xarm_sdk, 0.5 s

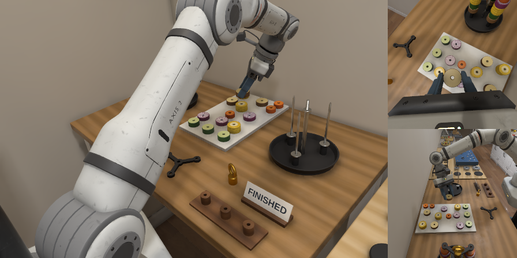R 614 357 993, -36 35 -86, 70 72 0, 42. Base. Camera 72 -319 1393, 39 76 -52, 85 -52 -11
arm.set_servo_cartesian([613.9, 357.4, 992.9, 180.0, -30.2, 135.8])
arm.set_gripper_position(326)
base.move(0.0, 0.0, 0.0)

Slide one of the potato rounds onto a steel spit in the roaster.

arm.set_servo_cartesian([643.7, 231.0, 1052.9, 180.1, -29.9, 130.1])
arm.set_gripper_position(297)
base.move(0.1, 0.0, 0.0)
